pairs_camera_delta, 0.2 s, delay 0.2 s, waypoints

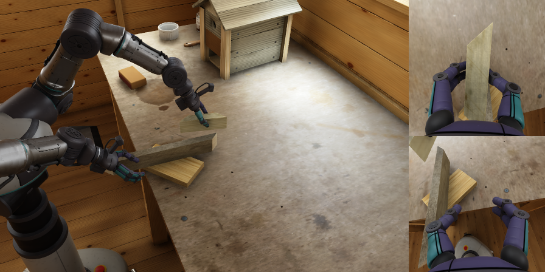R -157 75 871, 75 32 58, 29 64 -71, 42, tips 0 -27 96, 8 26 96, -8 26 97. L 3 -40 1009, 46 67 58, 13 60 -79, 19, tips 0 15 95, 8 -16 96, -8 -16 96. Camera 735, -1 -76 -65

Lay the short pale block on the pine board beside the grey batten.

R: position x=+0 y=+0 z=+0 rotation rx=-0.1 ry=-0.5 rz=-0.8 grip=-1 thumb thumb_x=+0 thumb_y=+0 thumb_z=+0 index index_x=+0 index_y=+0 index_z=+0 middle middle_x=+0 middle_y=+0 middle_z=+0 | L: position x=-30 y=+19 z=-37 rotation rx=+0.7 ry=+12.9 rz=+11.2 grip=-15 thumb thumb_x=+0 thumb_y=-30 thumb_z=-22 index index_x=+0 index_y=+29 index_z=-16 middle middle_x=+0 middle_y=+29 middle_z=-16
